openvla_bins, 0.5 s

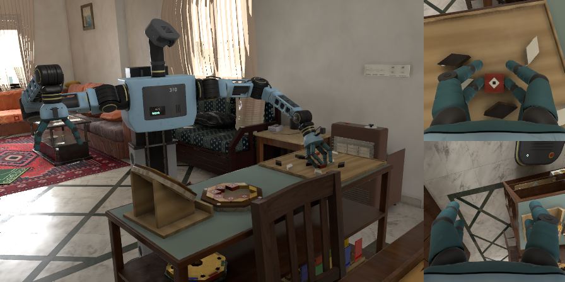R -505 6 1235, 3 97 24, 88 -14 44, 112, tips 19 -66 131, 19 66 131, -19 66 131, -19 -66 131. L 475 91 1611, 32 89 -33, -88 15 -46, 37, tips 19 26 131, 19 -27 131, -19 -26 131, -19 26 131. Base. Camera 1342, -4 -97 -24

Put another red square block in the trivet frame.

128 128 128 128 128 128 255 128 128 128 128 128 128 128 128 128 128 128 128 128 123 126 128 128 128 0 128 118 124 128 143 122 128 143 121 128 113 122 128 128 128
